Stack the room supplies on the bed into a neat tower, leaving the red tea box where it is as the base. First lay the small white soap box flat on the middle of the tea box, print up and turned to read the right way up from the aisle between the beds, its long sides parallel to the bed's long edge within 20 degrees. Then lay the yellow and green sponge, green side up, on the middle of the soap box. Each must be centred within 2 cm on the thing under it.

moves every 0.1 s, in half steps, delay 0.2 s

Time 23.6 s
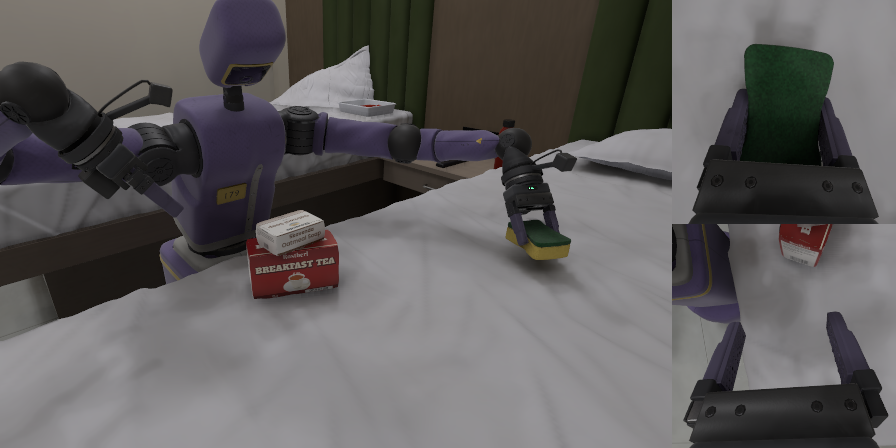C524 R443551380546580538564500423068e376536388 L588582410512574434402500483052e537553475

L480476501500508500500
L462458498500514500500
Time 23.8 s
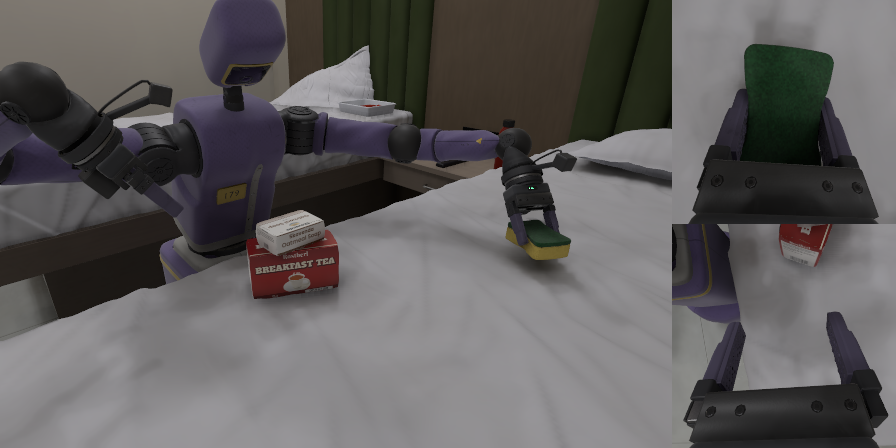C524 R443551380546580539564500423068e376536388 L587582410511574434401500483052e537553475

L444444493500520500500
L426440492500524500500
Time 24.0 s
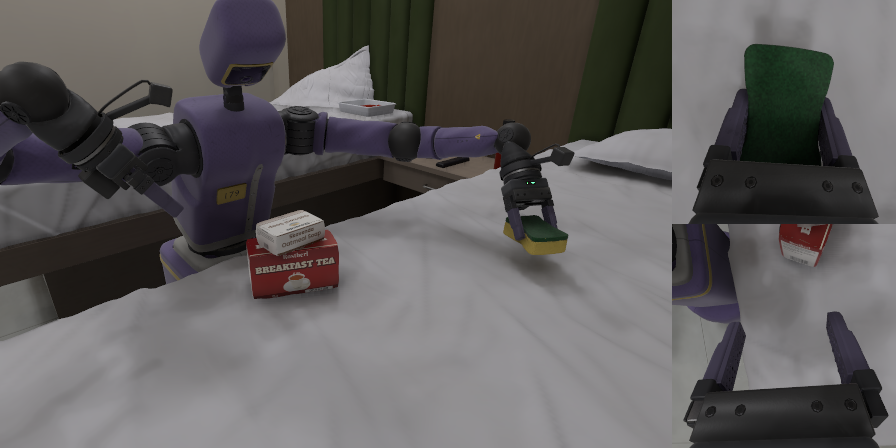C524 R443551380546580539564500423068e376536388 L585579409509574434401500487052e537552476

L411442489500528500500
L403448486500530500500
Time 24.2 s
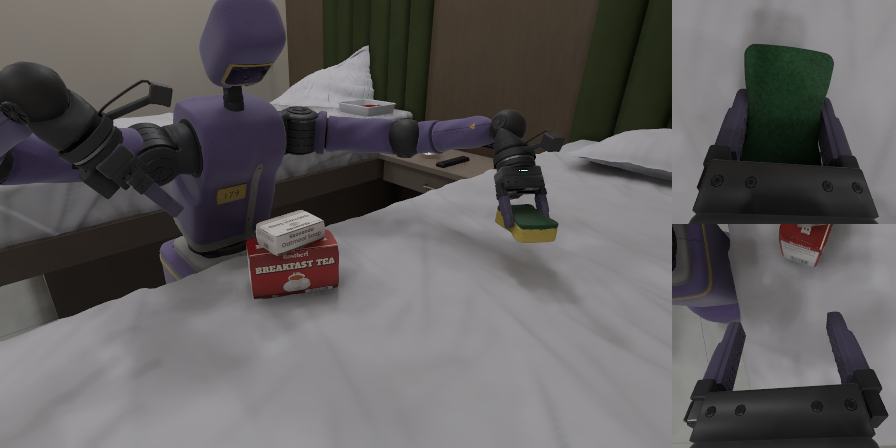C524 R443551380546580539564500423068e376536388 L578572408504574433400500495052e537551478

L399454485500530500500
L395462486500530502500
